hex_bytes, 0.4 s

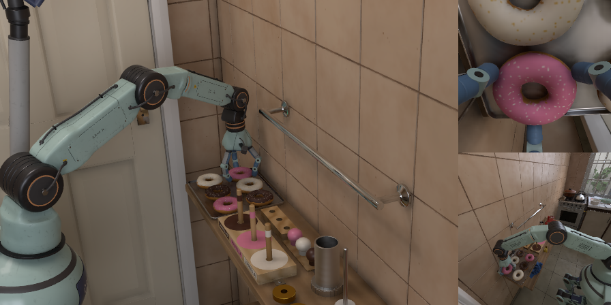R -25 877 1829, 2 100 2, -96 2 27, 78, tips 0 -46 147, 41 23 147, -41 24 147. Base. Camera 903, -3 40 91, 100 7 0

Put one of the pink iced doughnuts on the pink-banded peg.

84A7DD66B8008008008F0800800800800800800800800800800800800
